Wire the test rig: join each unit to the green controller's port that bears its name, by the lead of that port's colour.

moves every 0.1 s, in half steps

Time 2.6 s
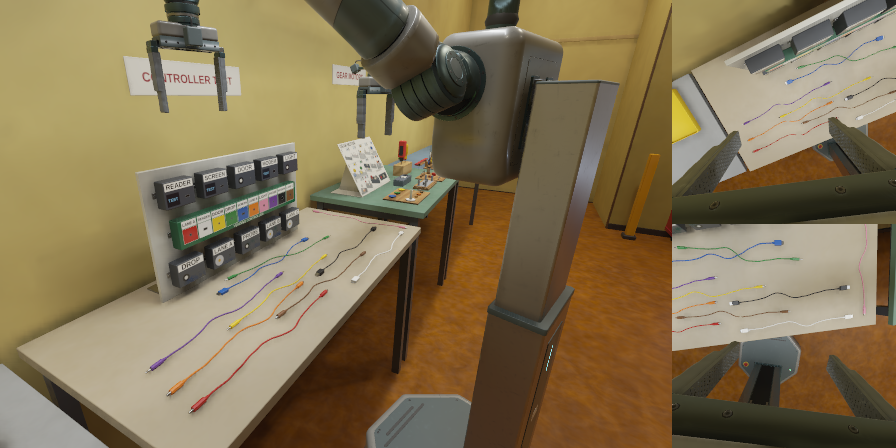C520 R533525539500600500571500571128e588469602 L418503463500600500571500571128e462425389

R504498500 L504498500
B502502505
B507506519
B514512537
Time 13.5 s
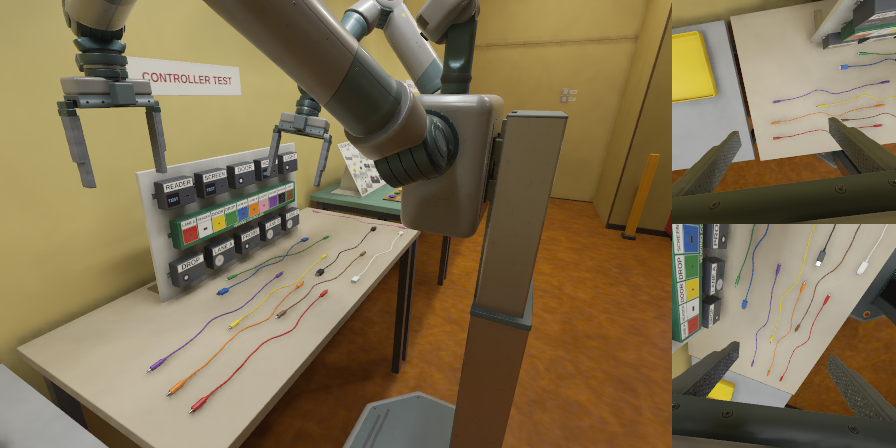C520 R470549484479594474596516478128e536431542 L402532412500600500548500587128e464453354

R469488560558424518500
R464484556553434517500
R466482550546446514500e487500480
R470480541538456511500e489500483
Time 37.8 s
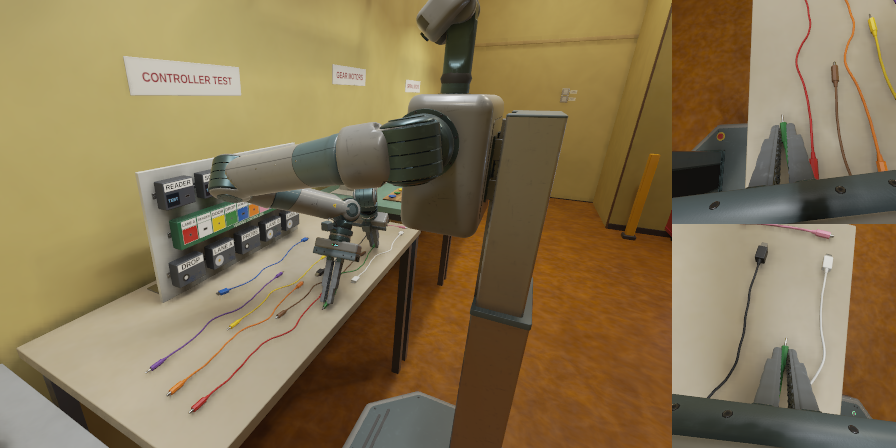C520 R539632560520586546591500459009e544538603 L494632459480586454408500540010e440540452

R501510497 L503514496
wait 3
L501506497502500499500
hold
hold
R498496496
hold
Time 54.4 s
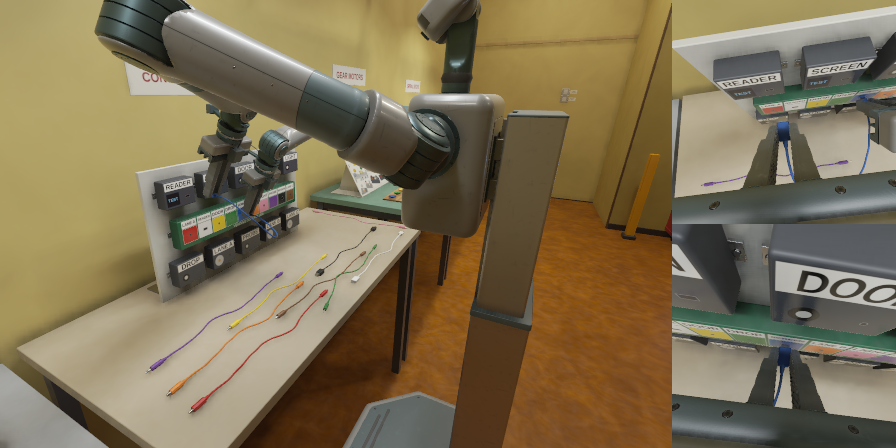C520 R426587526458587523548500588017e507509574 L416557477457587525548499588017e439473380

R474498519
hold
hold
R488498511 L497502504
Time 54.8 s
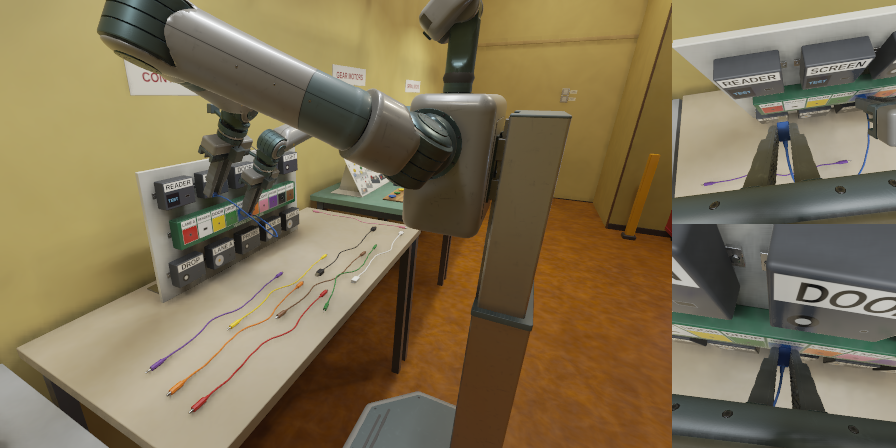C520 R425587526458588523548500588017e506510574 L416557477457587525548499588017e439473380

R497498506
R504498503
R507498501
hold
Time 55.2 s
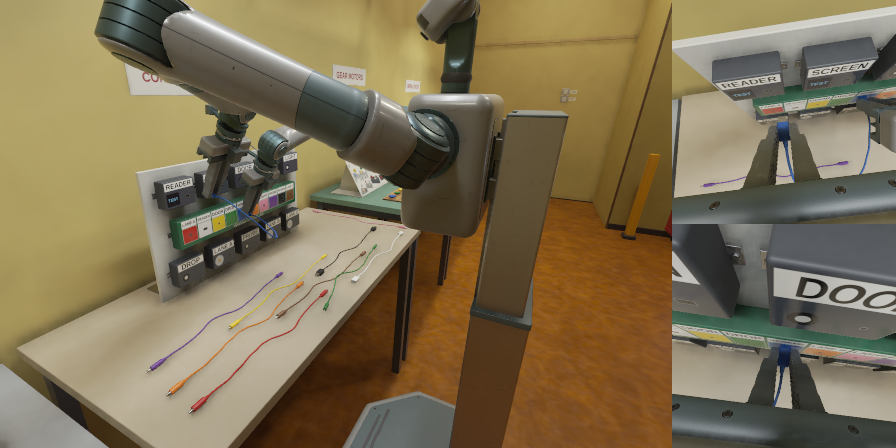C520 R425588526457587524548500588017e507509575 L415558477457587524548499588017e438473380

hold
hold
hold
hold
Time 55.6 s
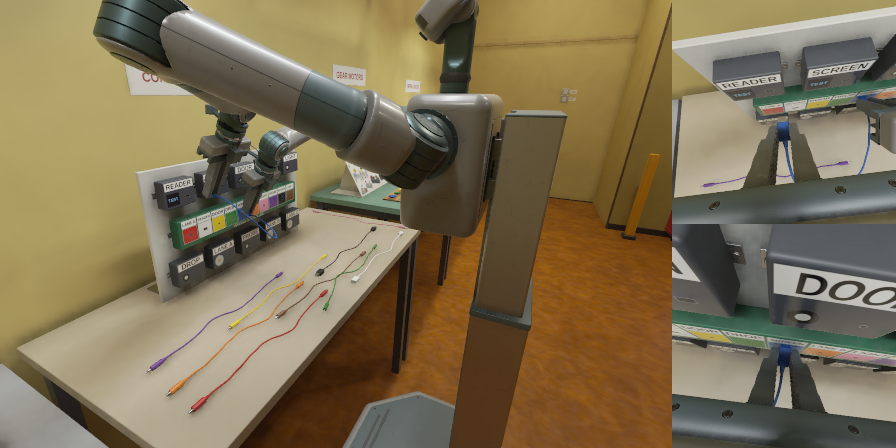C520 R425588526456587524548500588017e507509575 L415557477457587524548499588017e439473380

R504496500500500500513
hold
hold
R504498500
R504498500 L503498501
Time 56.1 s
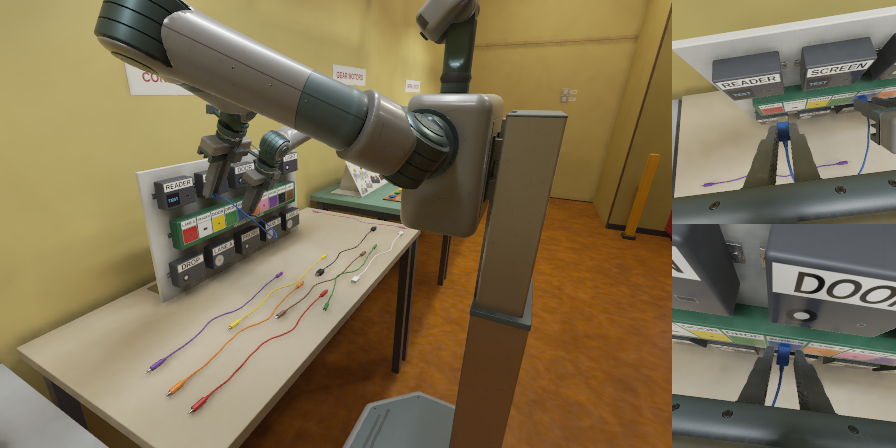C520 R426587526456587524548500588030e507509575 L416557477457587524548499588017e439472380

R508492498 L504498503
R515484494 L503496505
R527466487 L505494509
R541452482 L505494513
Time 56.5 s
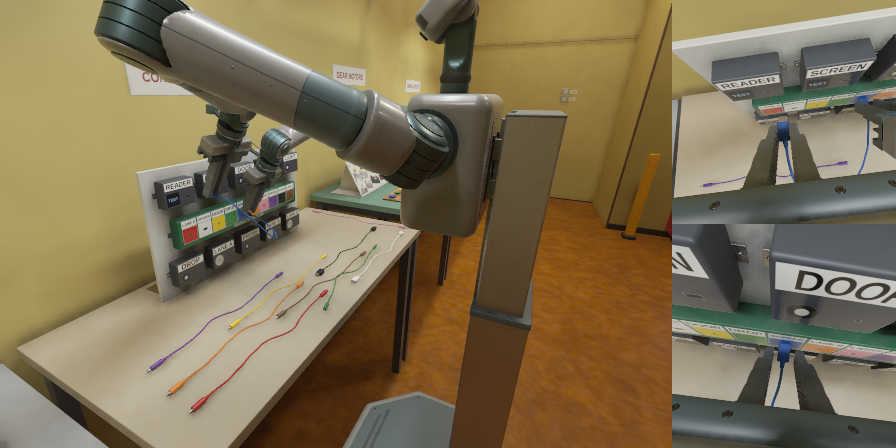C520 R427585525456587524548500588030e507508575 L416557478457587524548499588017e439472381

R552440478500502500500 L506492519
R559440483500504500500 L505492527
R565462503500514500500 L511492542499500503500
R566490530500524500493 L517492557e496484568
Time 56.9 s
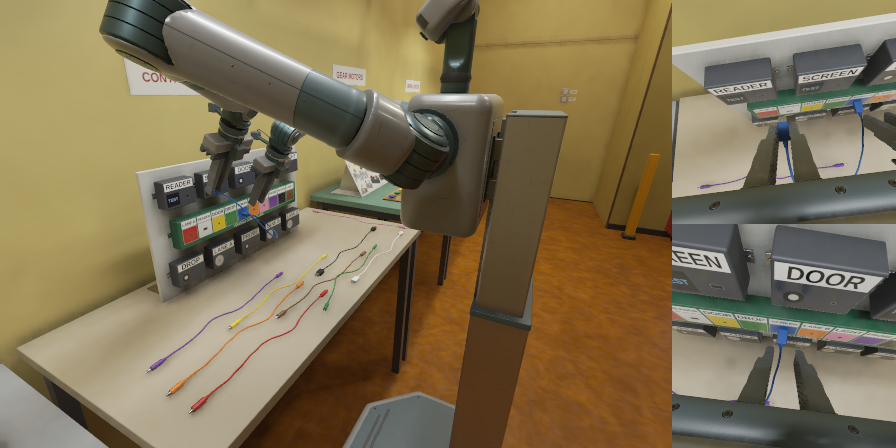C520 R436576522456586525550500586030e509501577 L416556482457587524548499588017e438471385

R565528560501534497500 L525494575
R564556584501542497500e525528534 L528496589
R561572594500548500500 L528500592
R560576597500548500500 L525504587
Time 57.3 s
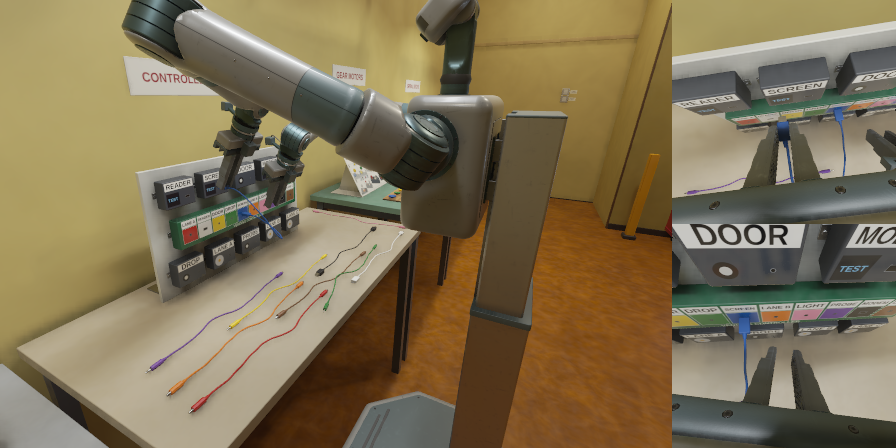C520 R447583534464587534568500573023e514505582 L420556496456587524548500588017e438469400

R555572588500546500500 L515508569e497502577
R550564580502540499500 L505514552
R536546558502530499500 L497514531
R526532538502520499500 L495512516
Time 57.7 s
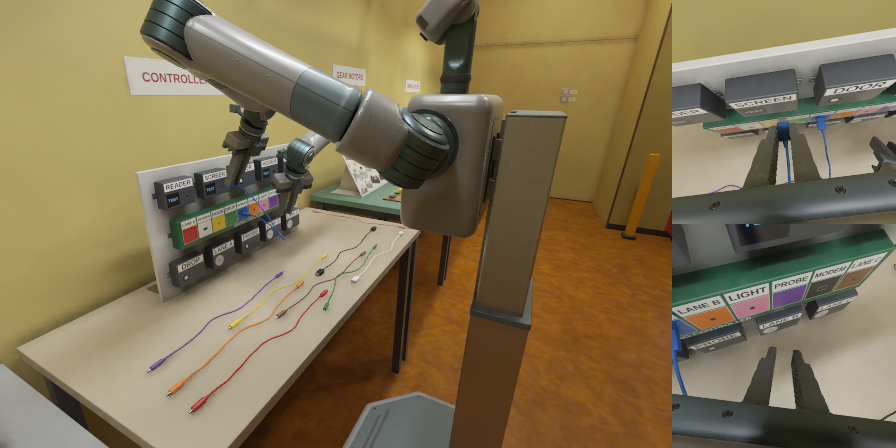C520 R454594547472587541583500556023e518512588 L422558505456587524548500588017e438469411

R515516519 L496508505
R508506507500504500500
hold
hold
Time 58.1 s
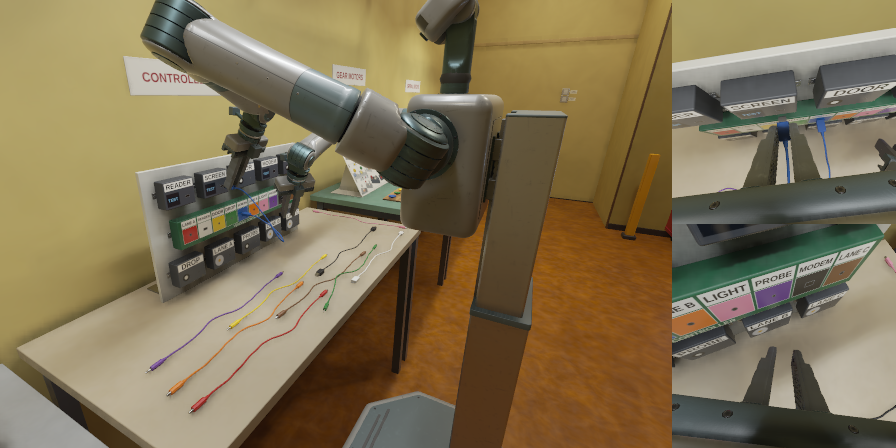C520 R457597551475587543586500551023e519514589 L421559507456586524548500588017e437470412

hold
hold
R499498498
L501496497
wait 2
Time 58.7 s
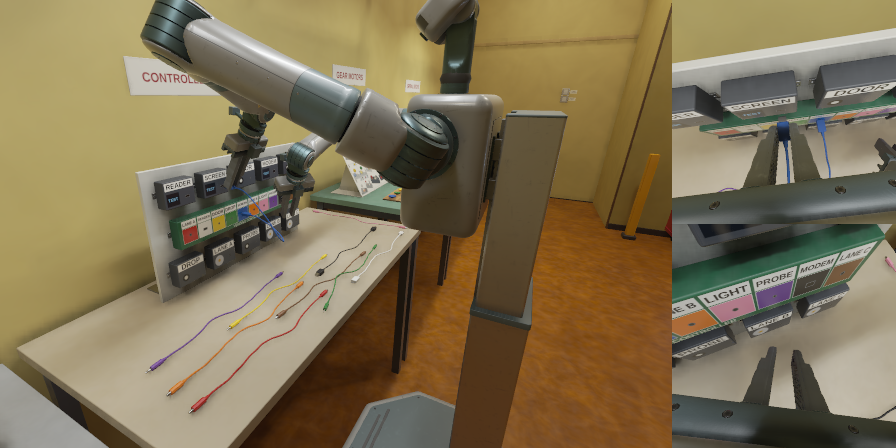C520 R456597551475587543586500551023e519514588 L420559507456586524548500588017e437470412

hold
L500498500
L496498502
L493500504
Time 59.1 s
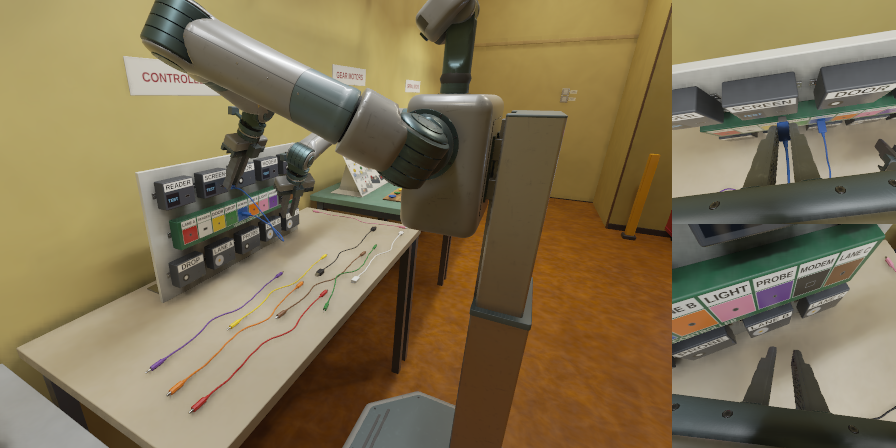C520 R456597551475587543586500551023e519514588 L420559507456586524548500588017e437470412

L493500504
L491498505
L491498505
L488498507
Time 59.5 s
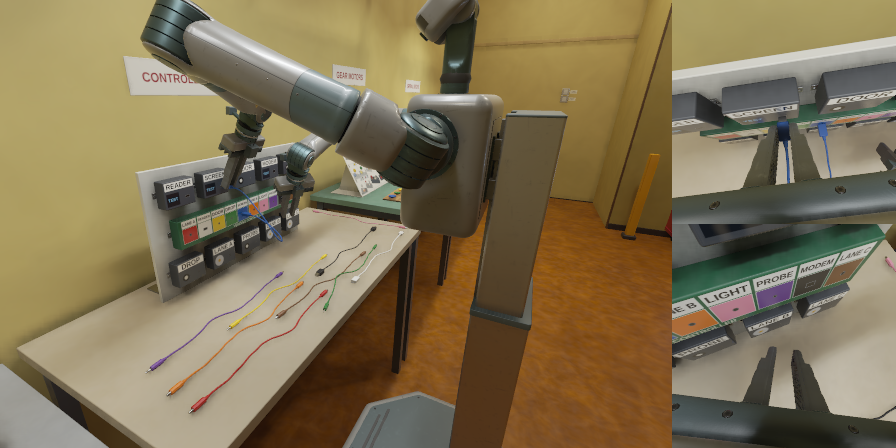C520 R456597551475587543586500551023e519514588 L418559508456587524548500588017e437471412

L486498508
L482498510
L477498512
L474498514
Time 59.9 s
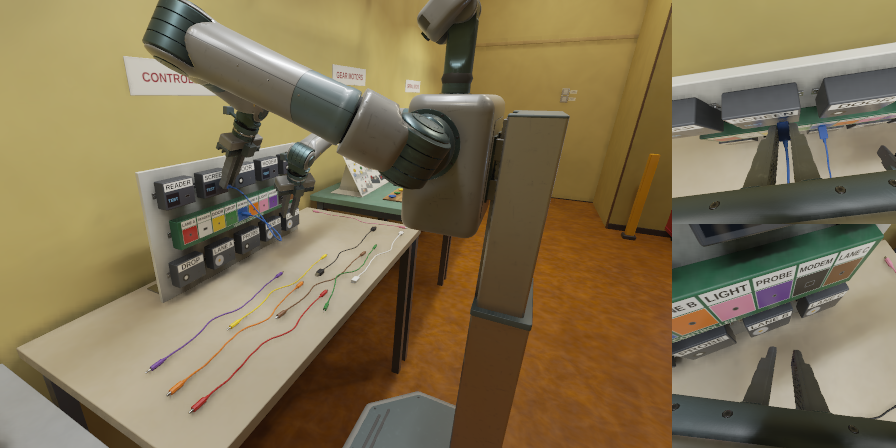C520 R457597550475587543586500551023e519514588 L416559509457587523548500588017e437472413

L475498513
L477498512
R498500501 L479500512503500505500
L488500507
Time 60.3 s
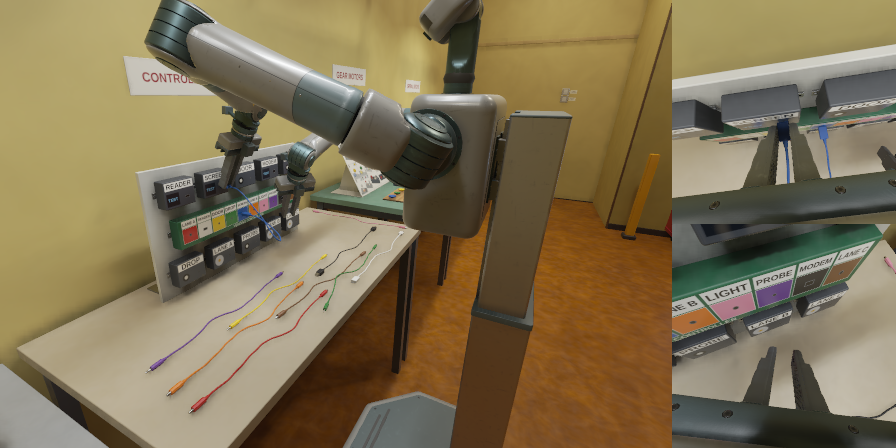C520 R457597550475587543586500551023e519514588 L416559509458588523548500588017e436472414

L496500502
L502500499
L505498497
L505498497
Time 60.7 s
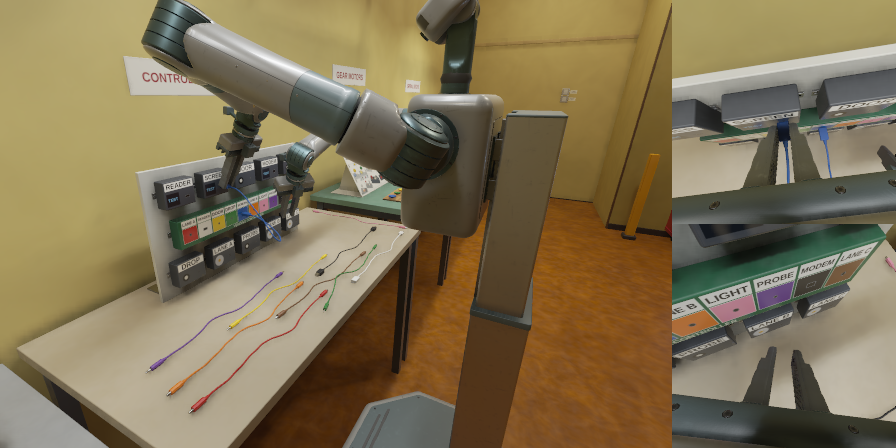C520 R456597551475587543586500551023e519514588 L416559509456587524548500588017e436472413

hold
hold
hold
R504498498
L505498497500500500513
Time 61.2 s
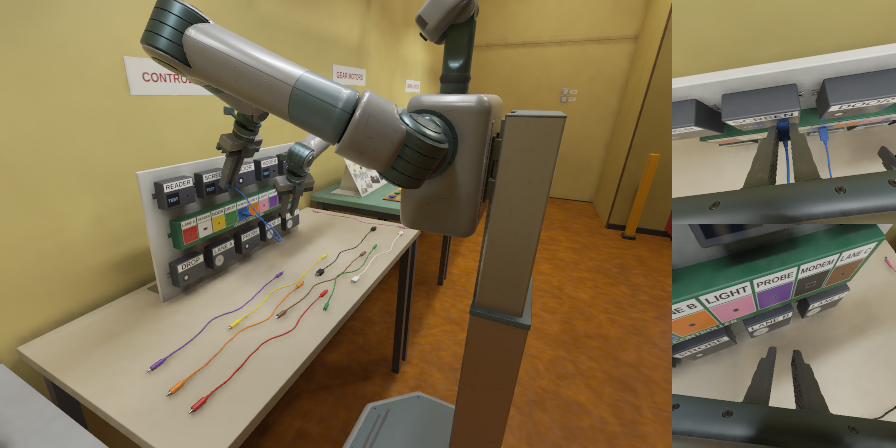C520 R456597551475587543586500551023e519514588 L416559509456586524548500588017e436472413

hold
L504498498
hold
R503500496 L504494500
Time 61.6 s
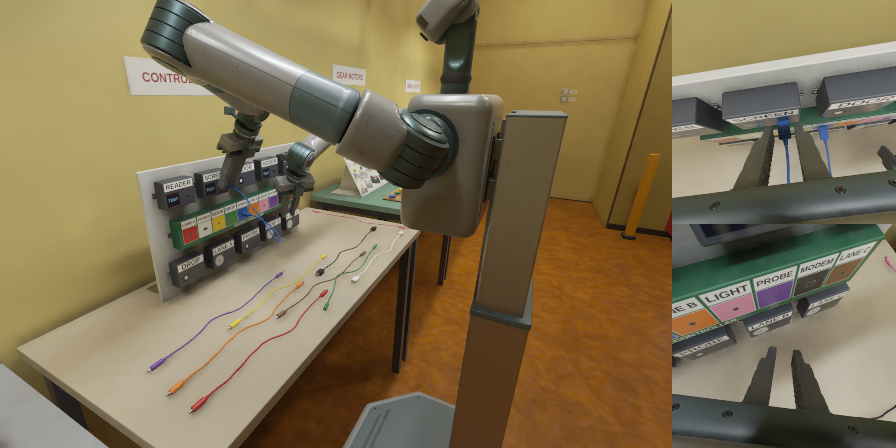C520 R456597550475587543586500551023e519514588 L417559508456586524548500588030e436472413

R505500493500502500500 L511488496
R510502481 L522472486
R515508465500504500500 L536458469500496500500e515468481
R523514442500506500500 L537456446500490500500
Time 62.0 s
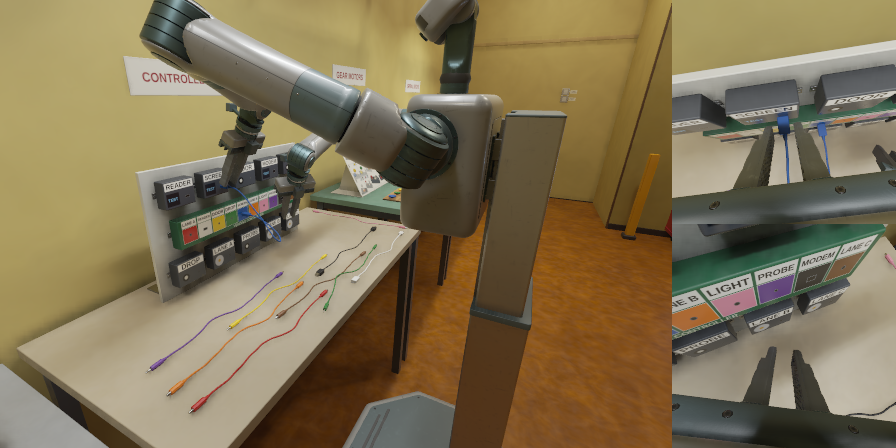C520 R457598548476587543587500550023e518514587 L419556507456586524548500588030e438469411

R528522418500510500500 L527470419500480500500
R539526401500512500500 L507500396499470498500
R550528395500512500500 L482530380499462498500e495512437
R558524398501512502500e445522428 L464552372499458498500e490526432
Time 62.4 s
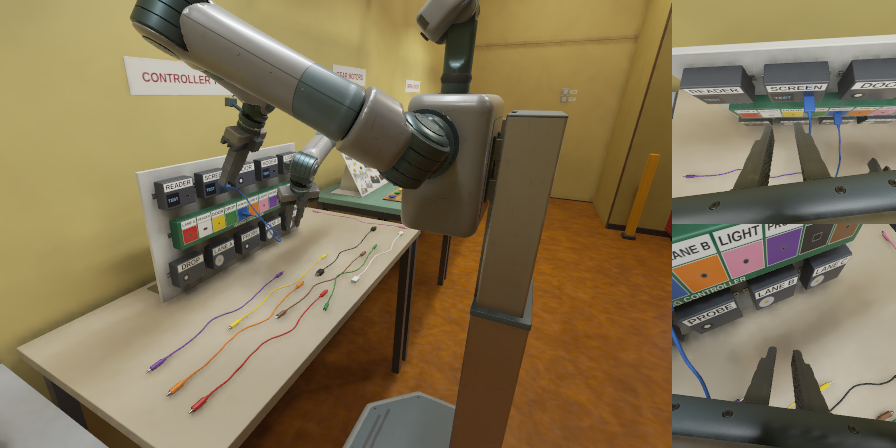C520 R463602533478587545590500544023e509520578 L421554491453587517534500594030e439466401

R565522403500510500500e444500423 L455564367500454500500e488538436
R565518410500508500500e444474419 L453568368498452501500
R560518415500506500500e449484419 L453568368498452501500e479570429
R547520419e456504424 L453566368498450501500e479580425
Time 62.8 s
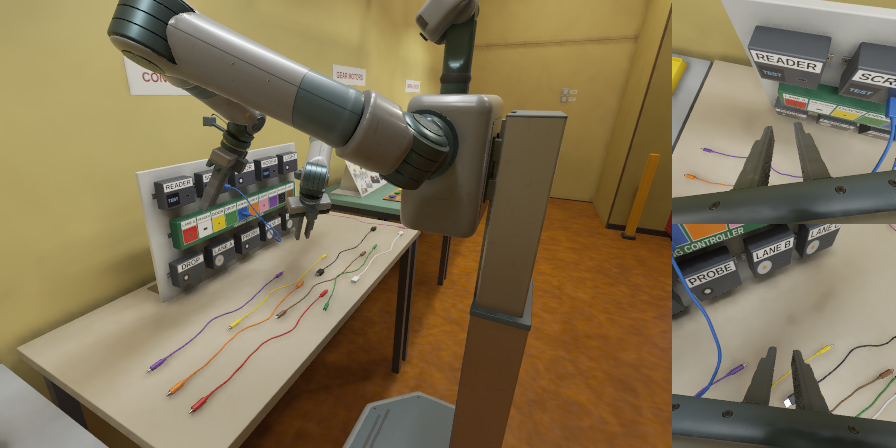C520 R473606517480586546592500540023e499518564 L413566469450587504508500600030e437473389

R531524424 L453568368500450500500e483590423
R513528427 L456570369500448500493e488590424
R493532433 L460572369498446501500
R474534439500506500500 L465574369498446501500
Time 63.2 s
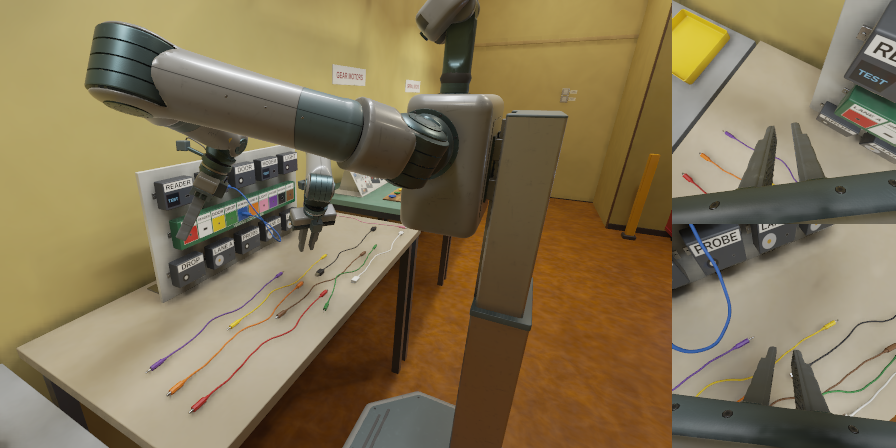C520 R476610504480586546592500539023e493523552 L404578446452587489478500597023e434488375

R455536447498514501500 L468578371498444501500e502584437
R443536454498526501500 L474580377498446501500
R436536462498540501500 L479582386498448501500
R440532474498552501500 L486576400498452501500
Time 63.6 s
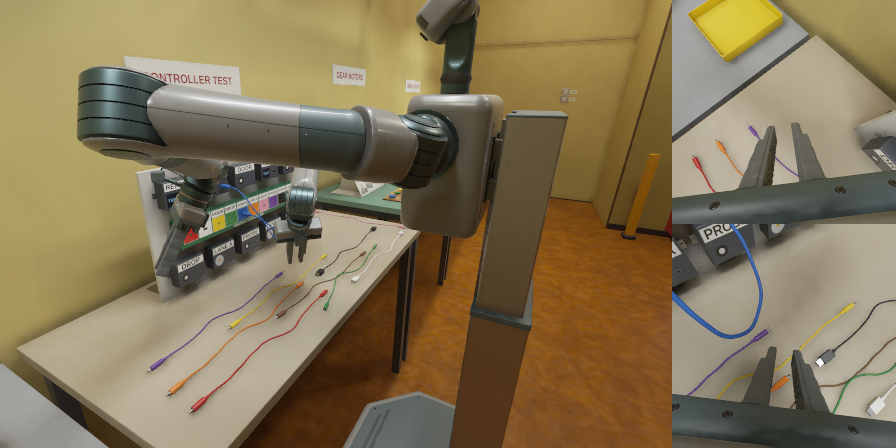C520 R467617496487586549597500526023e490529541 L399592425458587474448500585023e435501365

R450524484498560501500 L493568417500458500500
R464518492498566501500 L498556435500466500500
R477512496501568502500 L502546449500472500500
R485508501501566502500 L503544460498476501500
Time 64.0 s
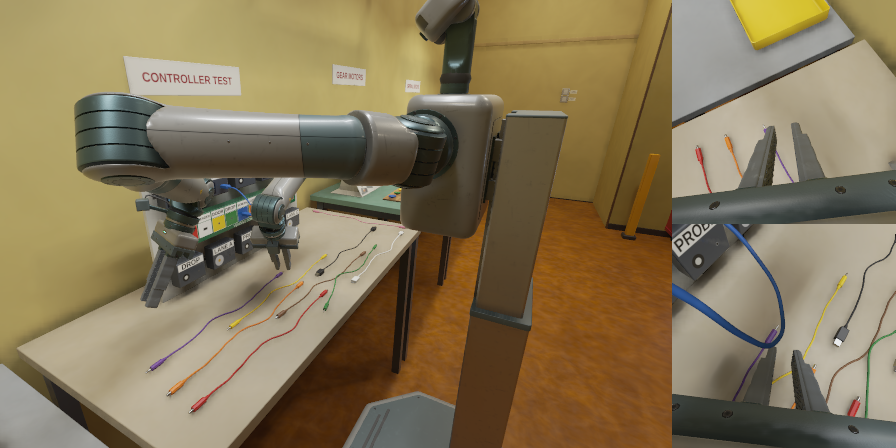C520 R459621494506587550599500488023e489536534 L397603413465587465430501572023e436507361

R490506508501562502500e497508479 L507548462498476501500
R489504522500550500500e498494492 L513560461501472502500e501550497
R483504536498536501500e498490505 L522576461501464502500e497560499
R481504545499522503500 L528580464500462500500
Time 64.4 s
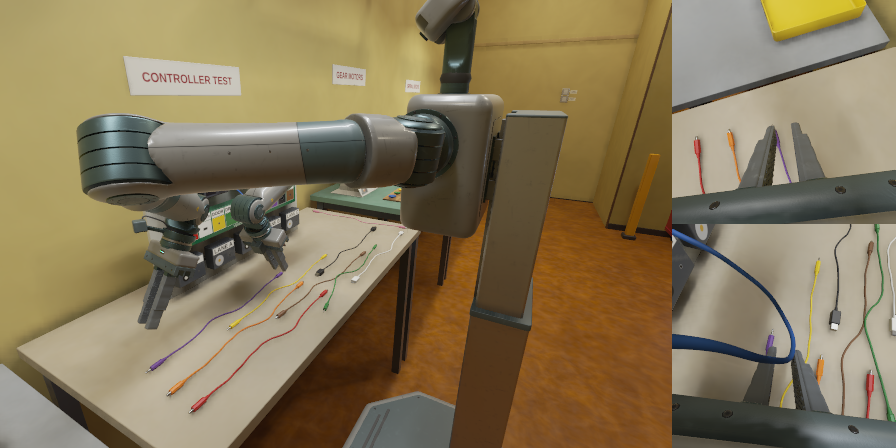C520 R457622496521586545591500458023e488536532 L399613406471587460419500559023e436514360

R482504542 L527568474500468500500
R488504532 L522546486500478500500
R496502518500500500500 L515524494
R501498506
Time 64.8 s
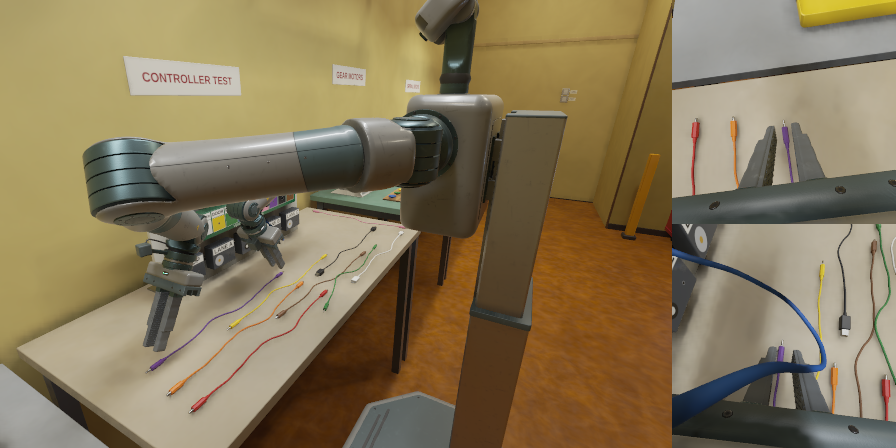C520 R454623502523587544589500454023e489536535 L402623402477587455411501546023e435520361

hold
hold
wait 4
R504498503 L502496504
hold
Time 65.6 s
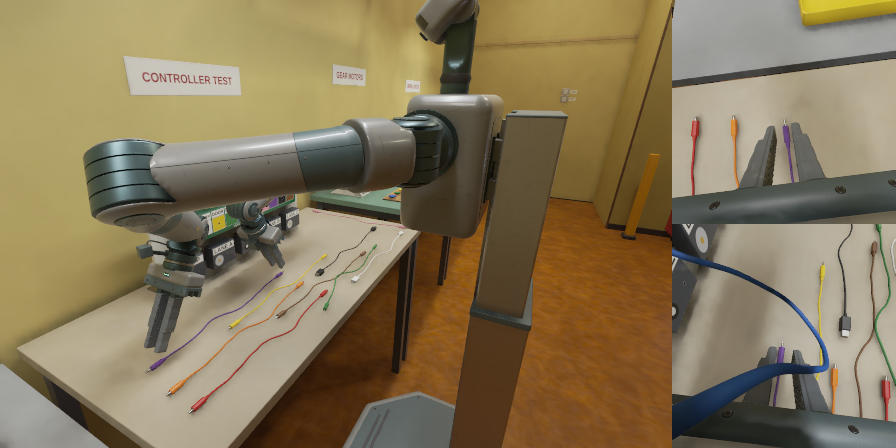C520 R454623502523587544589500454023e489536535 L402623402478587456411501546023e435521361

hold
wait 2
R504506503 L503504501
R503516505500498500500 L502514499
R504530507 L502528499499498503500
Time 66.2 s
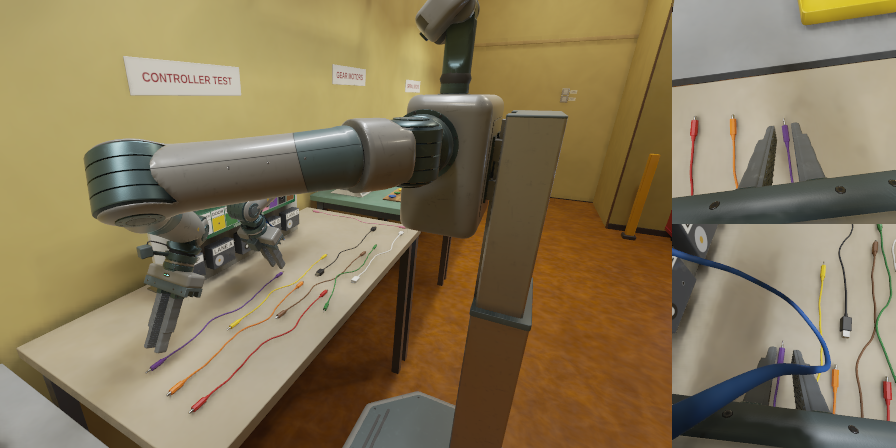C520 R454624503523587544589500454023e489536535 L402624402478587456411501546023e435521362

R503538510500498500500 L502536499499496503500
R504540507500498500500 L503538501
R503538505 L503536501
R504528503 L503526501
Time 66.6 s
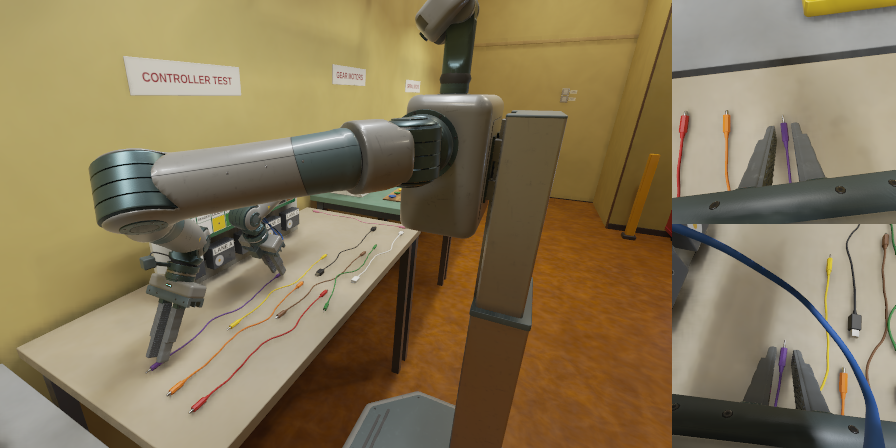C520 R454630504523586545589500455023e490540534 L402630402478586455410500544023e434525364

R503516501 L503516501
R503506501
hold
hold
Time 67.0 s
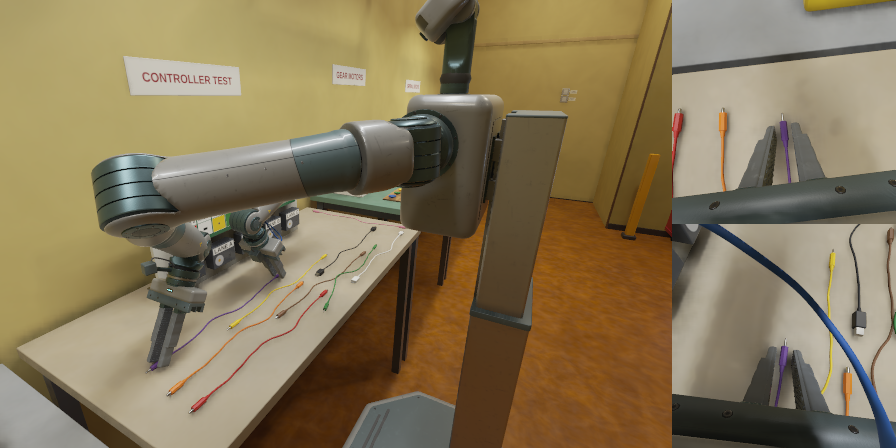C520 R454633504522586545589500455023e490542534 L402633402477586455410500544023e434526365

R503500501500500500477 L503498501500500500477
hold
hold
hold
R504498500 L503496501
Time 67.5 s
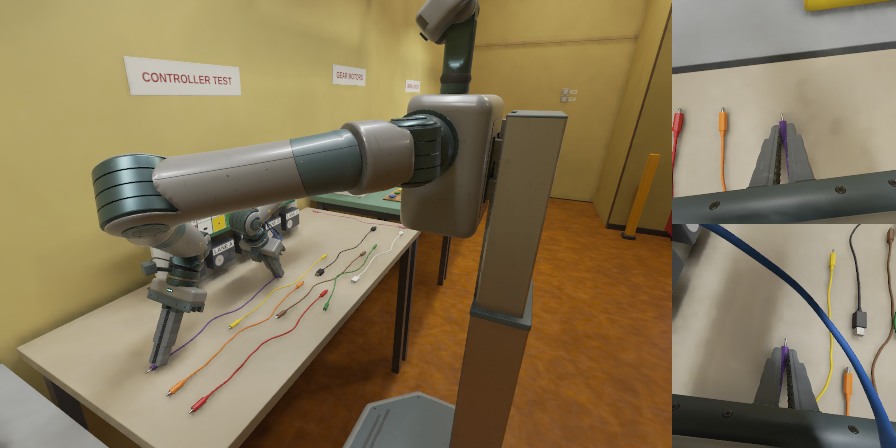C520 R454633504522586545589500455009e490542534 L402633402478586455410500544009e434526365

R505492497 L504490500
R511482494 L509480500
R524472482 L525470496
R541464471 L543464490
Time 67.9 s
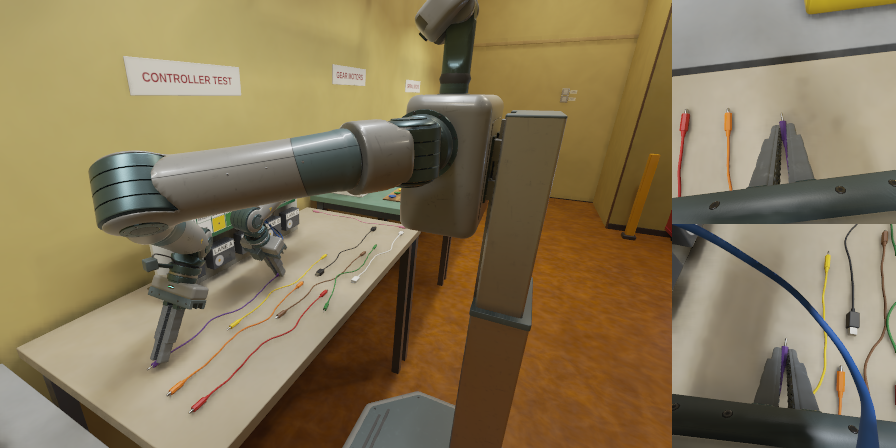C520 R456631502522587545590500455009e490541534 L404630402477586455410500544009e435525364

R561460457 L558460482
R574456453500498500500 L568458474
R575442454500492500500 L567450477e517476461
R570424462500484500500e489434501 L564442483500502500500
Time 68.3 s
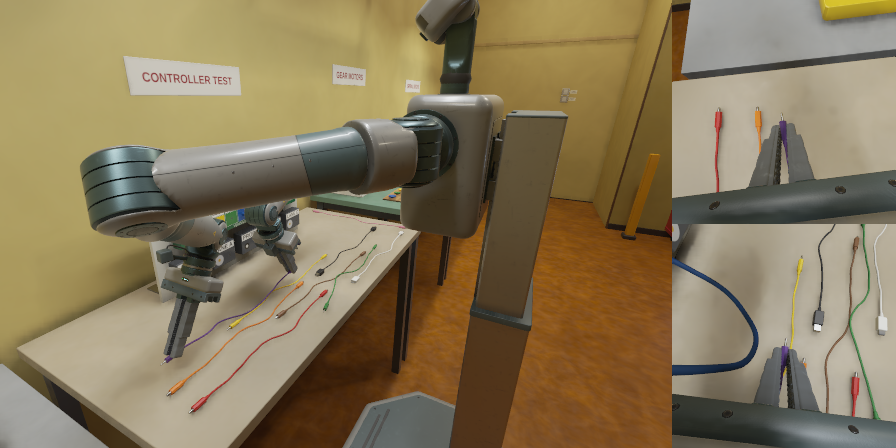C520 R467622494520587546591501458009e489537536 L415623398477587456411499545009e438522356

R560408481499470498500e489410504 L555434500499506498500
R556400502501454497500e495408521 L546432518499512498500
R549404535501444497500e507424546 L544430547497520499500
R539414563501438497500e518434570 L549430573498528501500
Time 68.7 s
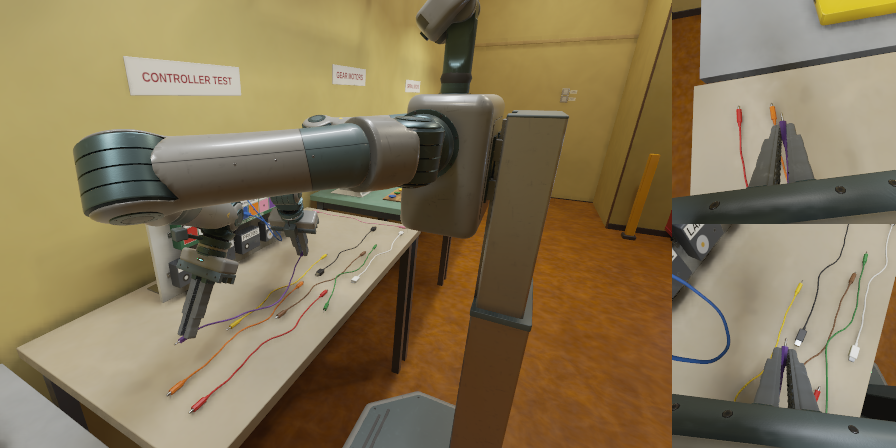C520 R476607495508587549599501484009e489523539 L423612402474587457415500552009e439517354

R527430588502440499500 L556430597498534501500
R518444604502444499500 L560432613500538500500
R510456611502450499500 L564436622499540498500
R506464611500456500500 L566440626499540498500e458470623
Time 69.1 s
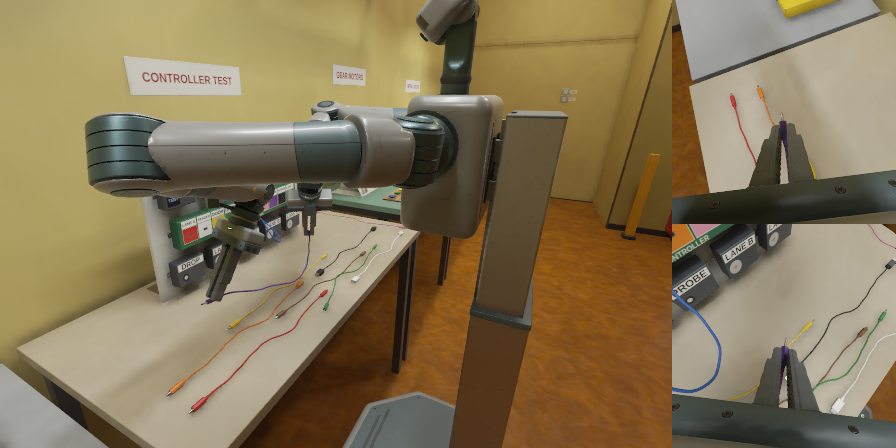C520 R479597512491587549599500517009e495512556 L433601421465586464428500570009e433513368

R502468608500462500500 L569444626500540500500e463468637
R500470605500466500500 L571450630500540500500e468466645
R498472601502468499500 L572454632500542500500e478470656
R495472599502468499500 L571456634500542500500e489452663
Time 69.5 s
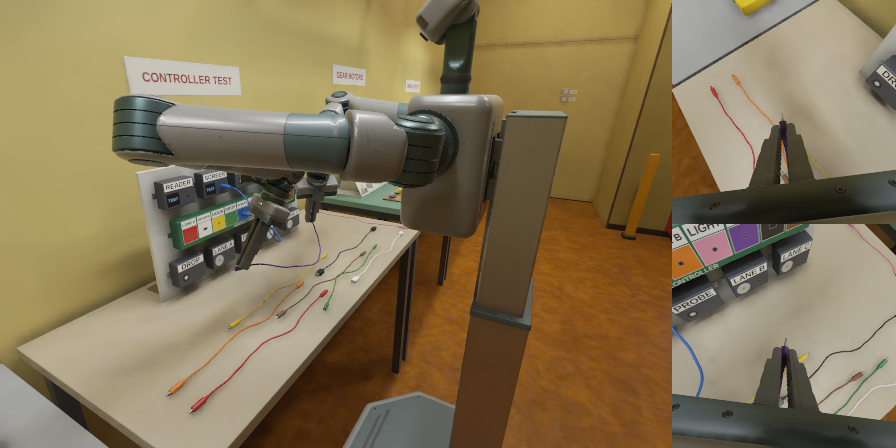C520 R478593530482587547593500537009e506504573 L444592443457586474447500585009e427507392

R493472595500470500500 L569460635500544500500e503440667
R492472593500470500500 L567464639500544500500e512444660
R491470592501472502500 L566470642499546498500e522460650
R489468588501472502500 L561476645501548497500e531474636
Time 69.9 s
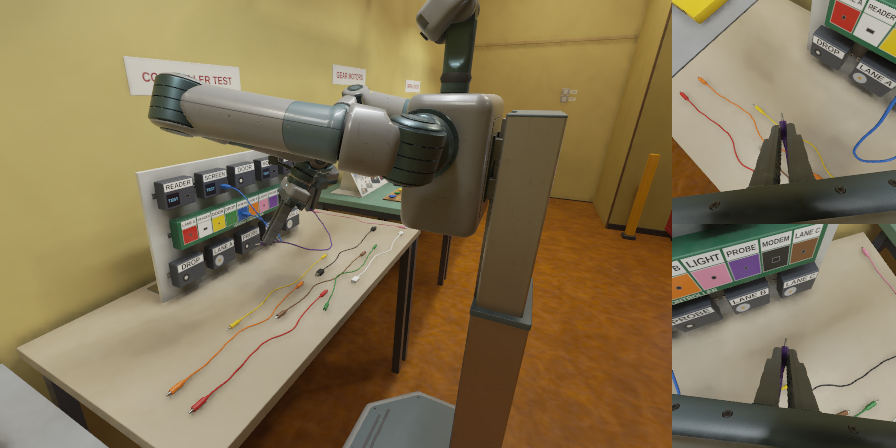C520 R477589544475587543586500551009e521498588 L454587464452586484468500595009e429498421

R487468585501472502500 L555482646502550499500
R484466579500470500500 L545488649502552499500
R484468575500470500500 L533502653502554499500
R481468570500470500500 L519514651502554499500
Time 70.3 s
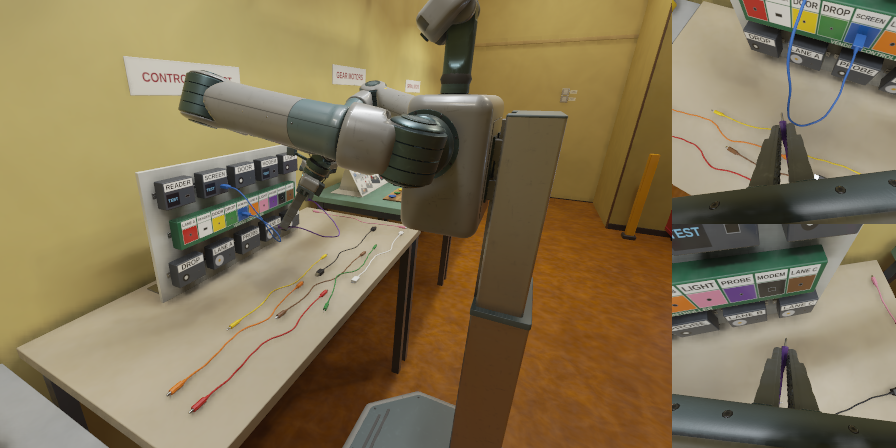C520 R474583560467587537575500566009e538494599 L462585493450587500501501600009e435496441

R480472563501472502500 L499528649502554499500
R480478554501472502500 L477542642503554501500e508542535
R480486543501474502500 L453558626503550501500e495554512
R481494531500474500500 L435572611503546501500
